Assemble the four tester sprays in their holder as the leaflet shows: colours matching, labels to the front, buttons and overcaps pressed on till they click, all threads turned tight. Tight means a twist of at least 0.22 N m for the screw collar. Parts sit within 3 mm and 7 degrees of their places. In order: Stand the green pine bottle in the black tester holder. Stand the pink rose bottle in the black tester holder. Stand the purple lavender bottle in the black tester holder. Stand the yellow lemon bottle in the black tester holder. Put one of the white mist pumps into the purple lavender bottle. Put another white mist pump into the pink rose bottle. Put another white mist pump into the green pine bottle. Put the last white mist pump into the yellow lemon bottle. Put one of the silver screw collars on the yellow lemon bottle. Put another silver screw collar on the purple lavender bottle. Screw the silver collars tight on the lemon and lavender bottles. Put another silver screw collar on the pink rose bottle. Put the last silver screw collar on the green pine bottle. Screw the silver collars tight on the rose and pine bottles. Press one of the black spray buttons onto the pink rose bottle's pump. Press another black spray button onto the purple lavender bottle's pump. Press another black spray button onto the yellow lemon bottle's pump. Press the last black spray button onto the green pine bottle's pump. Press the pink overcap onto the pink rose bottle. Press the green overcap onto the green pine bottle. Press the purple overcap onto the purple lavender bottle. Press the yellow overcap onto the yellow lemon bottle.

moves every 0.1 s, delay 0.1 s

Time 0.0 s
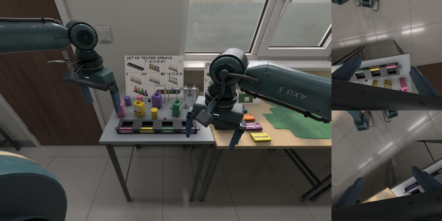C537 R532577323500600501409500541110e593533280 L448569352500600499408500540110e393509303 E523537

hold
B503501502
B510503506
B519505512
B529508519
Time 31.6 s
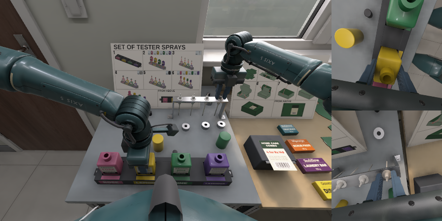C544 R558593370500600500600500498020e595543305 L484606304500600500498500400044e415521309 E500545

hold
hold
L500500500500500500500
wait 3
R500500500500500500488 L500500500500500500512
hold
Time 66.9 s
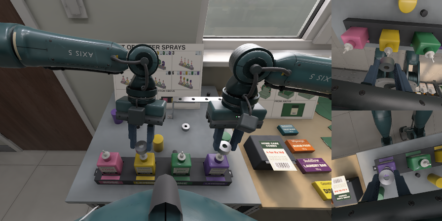C544 R539581304500598479400500502033e610534293 L484582304492591460598500481033e417517309 E500545

hold
R500505500 L500504500
R501510500 L500509501
R502513500 L500512501
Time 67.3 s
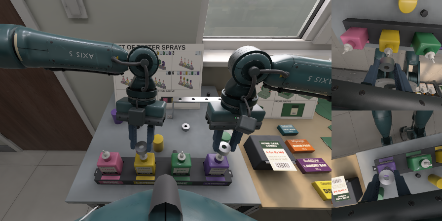C544 R539583304500598479400500502033e611534294 L484584304492591460598500481033e417517309 E500545

R501514500 L500514500
R500514500 L500514500
R500513500 L500513500
R500510500 L500511500
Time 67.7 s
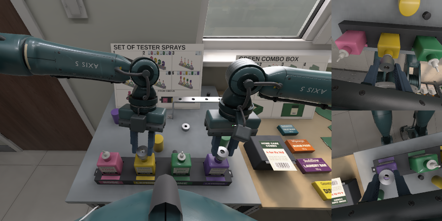C544 R539589304500598479400500502033e611537293 L484589304492591460598500480033e417521310 E500545

R500508500 L500509500
R500507500 L500507500
R500505500 L500505500
hold
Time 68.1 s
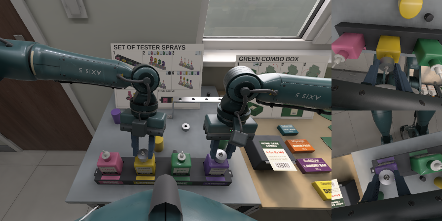C544 R539593304500598479400500502033e611539293 L484593304492591460598500480033e418523311 E500545

R499501500
hold
hold
R500500500 L500500500
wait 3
R500500500500500500510 L500500500500500500510
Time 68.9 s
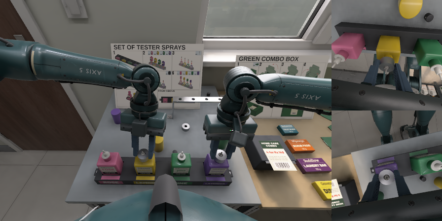C544 R539593304500598479400500502033e611539293 L484593304492591460598500480033e418523311 E500545

hold
hold
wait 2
R500501500 L500501500
R500501500500498501500 L500502500501498501500
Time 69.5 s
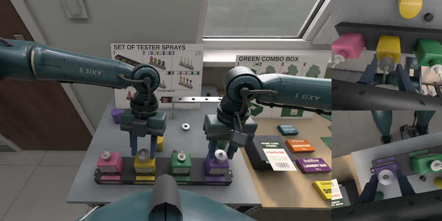C544 R539593304500598479400500502043e611539293 L484593304492591460598500480043e418523311 E500545

R500501500503485503500 L500502500506483506500
R500501500507469506500 L500502500512465511500
R500500500509460507500 L500501501515456512500
R500500500509458506500 L500501501515453511500
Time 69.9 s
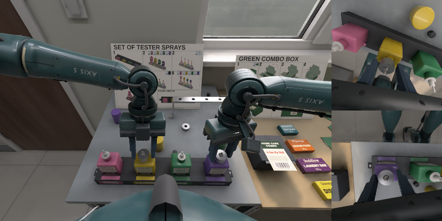C544 R539593304500599484403496478043e612540292 L484594304494594467599510508043e417519310 E500545

R500501501509457504500e503497497 L500501501515452509500
R500500501509458502500 L500500500515451506500
R500500500506472501500 L500500500514451503500
R500500500 L501500501513451501500e508475491
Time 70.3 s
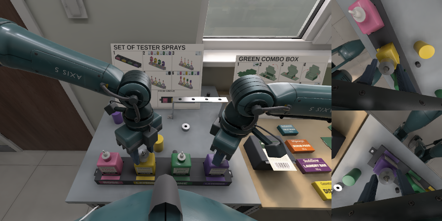C544 R539594304499600499441499420043e613539291 L484595304498599490559509580043e417509306 E500545

L501500501509467500500
R500500500500500500500 L500500500503487500500
hold
hold
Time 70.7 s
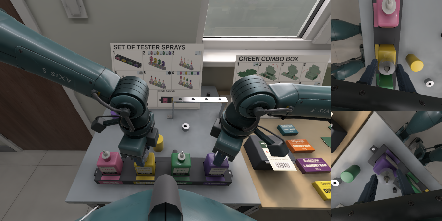C544 R539593304499600500444500417043e613539290 L484595305500600500523500597043e420501304 E500545

R501500500500501500460 L500499500500501500460
R501500500500505500460 L500499500500500500460
R500500500500522500460 L500500500500500500460
R500500500500541500500 L500500500500500500467
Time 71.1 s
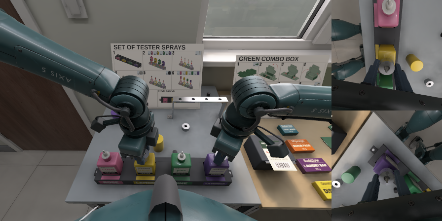C544 R539593304499600500438500421033e614539290 L484594305500600500523500597033e419501304 E500545

R500500500500550500500 L500500500500501500500
R500500500499551500500e500498500 L500500500500505500500
R500500500499551500500 L500500500500523501500
R500500499499550500500 L500500500500543501500
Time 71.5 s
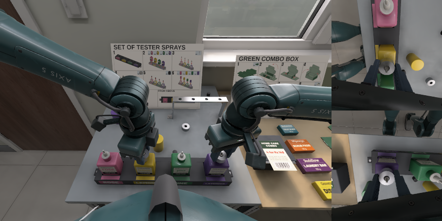C544 R539593304499600500401499484032e614540290 L484594304500600500531500595033e419502304 E500545

R500500499499551500500 L500500500500553500500
R500500500499551500500 L500500500500554500500
R499500500499552500500 L500500500500554500500e497506502
R499501500500550500500 L500500500500553500500
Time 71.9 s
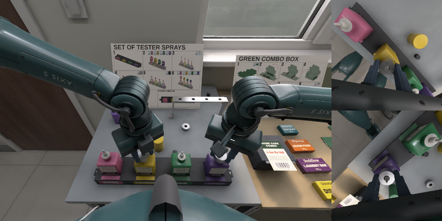C544 R539594304499600500419499558032e614541290 L484594304499600500589500545033e417506305 E500545

R500501499500550500500 L500500500500553500500
R500500500500551500500e502500499 L499500500500553500500
R500500500499550500500 L500500500500553500500
R499500500499551500500 L500500500500555501500e499504501
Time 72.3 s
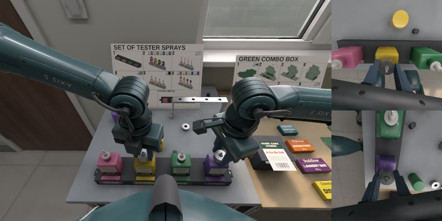C544 R539594304500600500483500598032e613541290 L484595304500600500594500466033e416509306 E500545

R499500499500551500500 L500500501500554501500
R499501499500551501500e500500499 L499500501500554500500
R499501500500551501500 L499500500501553500500
R500500500499551500500 L500501500501553500500
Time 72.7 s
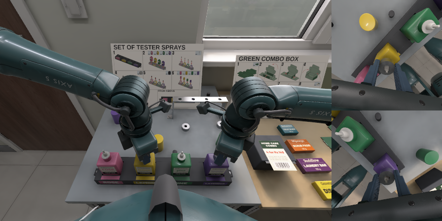C544 R539594304500600501557500582032e613542290 L484595305500600500538500408033e414512306 E500545

R500500500499550500500 L500501501500554501500e500503501
R500501500500551500500 L500500501500554501500
R500501500500551500500e502499499 L500500500501553500500
R499500500500551500500 L500500500500554500500
